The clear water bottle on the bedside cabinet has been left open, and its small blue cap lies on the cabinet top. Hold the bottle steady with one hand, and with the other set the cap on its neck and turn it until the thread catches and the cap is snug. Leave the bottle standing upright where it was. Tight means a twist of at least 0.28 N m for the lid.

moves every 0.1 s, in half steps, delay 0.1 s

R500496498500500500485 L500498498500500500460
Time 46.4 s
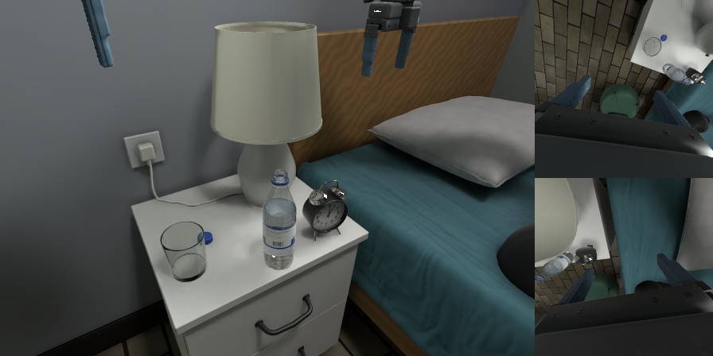C532 R564539423500600500580500561110e678499370 L446518325500600500579500561110e386477215

R496500493501500502500 L502504500500502500460
R491504485507500504500 L502514507500504500460
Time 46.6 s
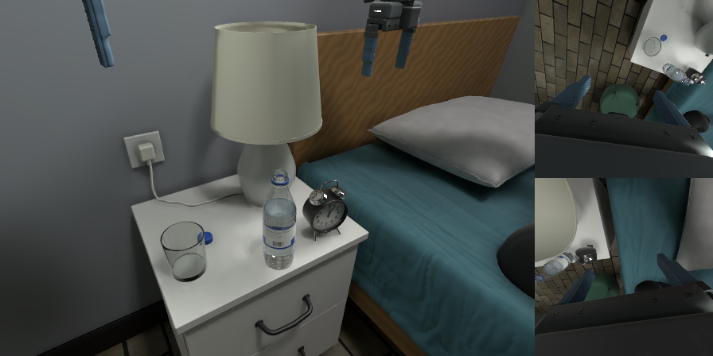C532 R564539423500600500580500561110e678499370 L446518325500600500580500561099e386477215

R479514468514500510500 L505536520500512500461
R466526446524500518500 L511562538500520500500
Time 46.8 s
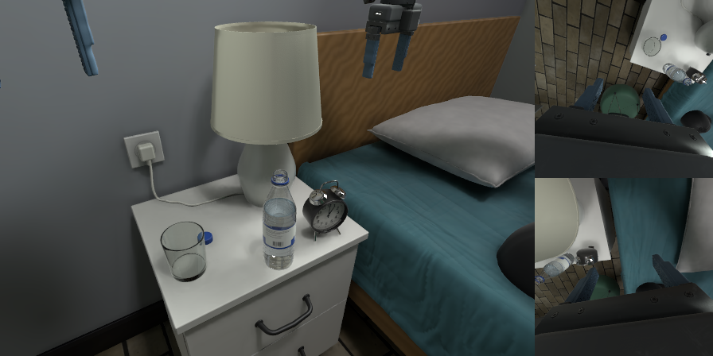C532 R563540421498600503580500561095e679499370 L447520327500600500581500559059e387478216

R455536431531500524500 L518588554500526500500
R447542421536498529500 L518598560502530500500e517554564
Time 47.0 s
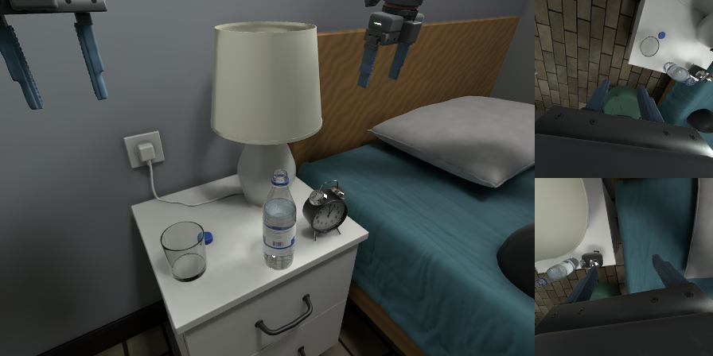C532 R558544415490599514580499560095e682501368 L448528332500600499586501551049e387481220

R443544414539498532500 L520608562502532500500e522556569
R441542411539500532500 L519610564502532500500e525558568
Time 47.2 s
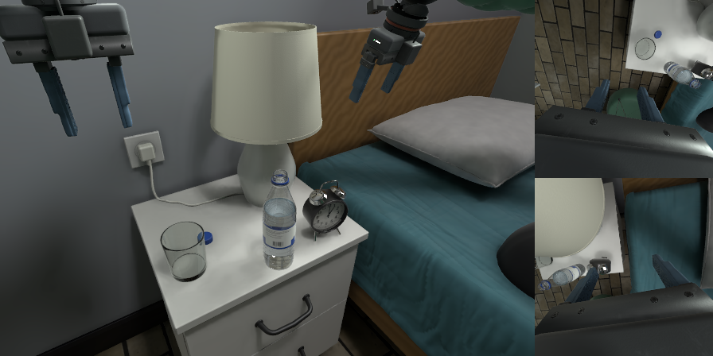C532 R552550406479594527579500561095e686502365 L450540339500600499591500541049e389487226

R443542412540500530500 L519608564502532499500e530558571
R441546411540498530500 L521612567500534498500
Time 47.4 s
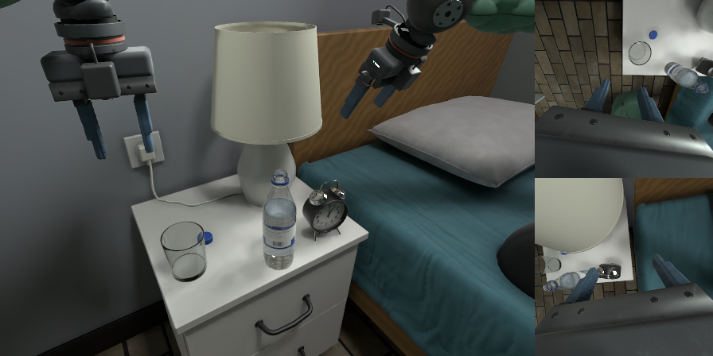C532 R546554397469586541580500561095e688504364 L452552346500600500595500530049e391492233

R444538416538498530500 L519602564502532500500
R447538415536498529500e465550516 L518602560502530500500e538556565
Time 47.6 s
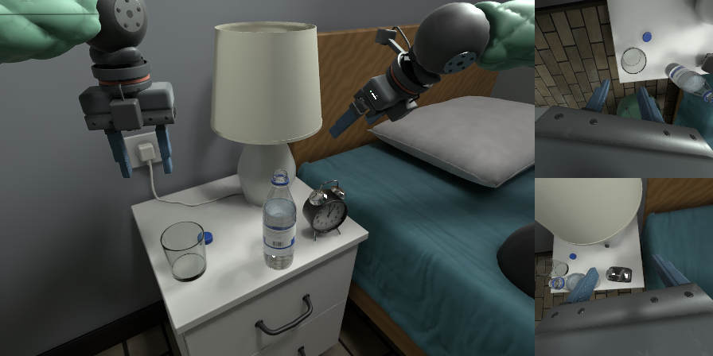C532 R540559388460575553579499561095e688508364 L455564354501600499598500517049e395499240

R447536413538498530500e454562520 L520598561502528500500e541554566
R449536415538498530500e441578521 L520590561502524500500e546554563
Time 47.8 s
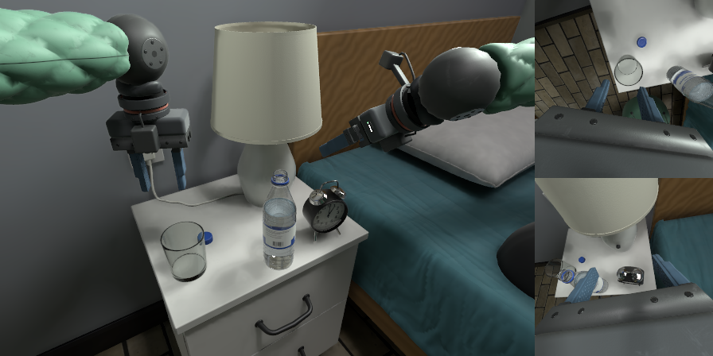C532 R534564379452563562579500561095e685513365 L457576360500600499600500506049e398504247

R447538413538498530500e429596520 L521592559502522500500e551556562
R447536415538500530500e422606514 L519588556502518500500e547554561
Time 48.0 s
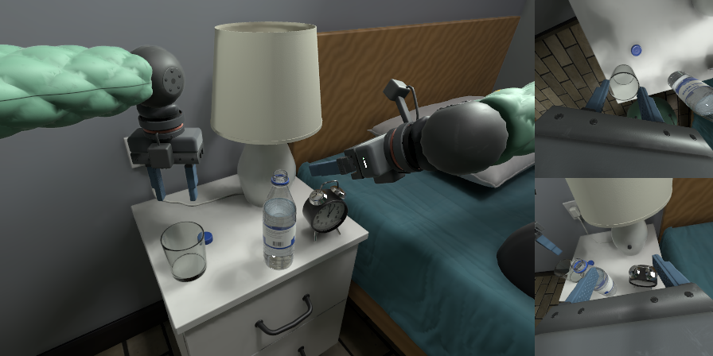C532 R529568370446548569579500562095e679521367 L459586367500600499600500497049e403510253

R450538418536500528500e420610507 L521582548502516500500e549552553
R457544434530500522500e428598499 L516570537502512500500e543546543
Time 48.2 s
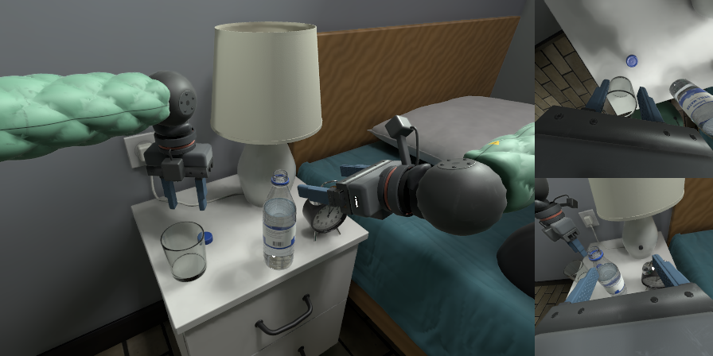C532 R523573361441532574579500562095e671532369 L461596373500600499600500491049e408515259

R462548454519500515500e441576498 L509550523
R470548470 L505528512
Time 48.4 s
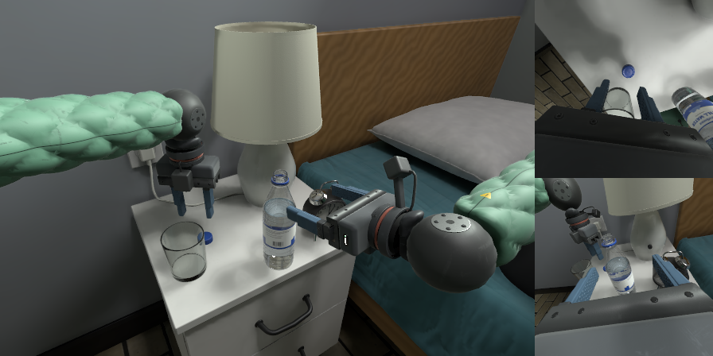C532 R519578354440521577579500562095e663544369 L463603377500600499599500487049e412519263

R479542485503500503500 L503512505
R487528493 L502502500
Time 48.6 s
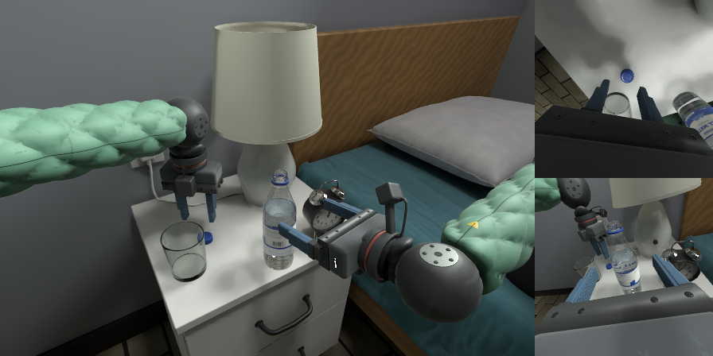C532 R516584352439518577579500562095e658550368 L463606378500600500599500487049e413521265

R495514497
R499504498
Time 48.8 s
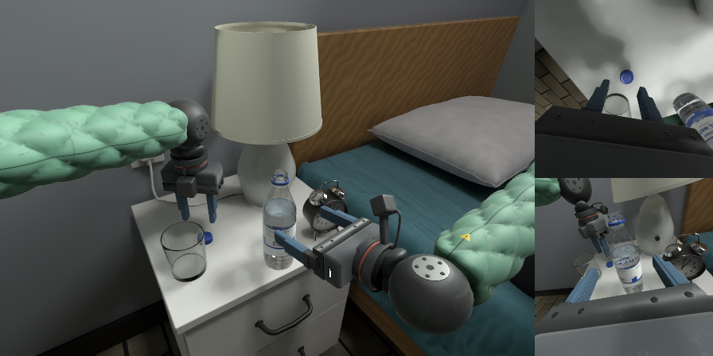C532 R515586351439517578579500562095e656553368 L463606378500600500599500487049e414522265

hold
hold
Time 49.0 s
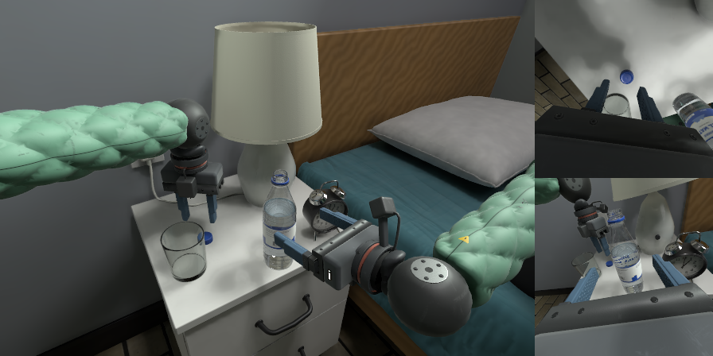C532 R515587351439517577579500562095e656553368 L463606378500600500599500487049e414522265

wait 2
R500494498 L499494498
hold
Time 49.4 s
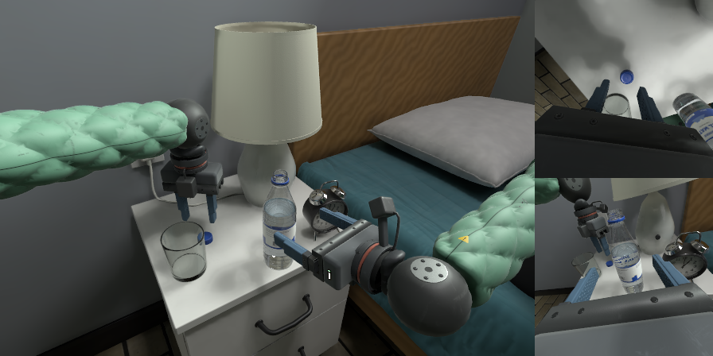C532 R514587351439517577579500562095e656553368 L463606378500600500599500487049e414522265

R499494498 L501494496
R499496498
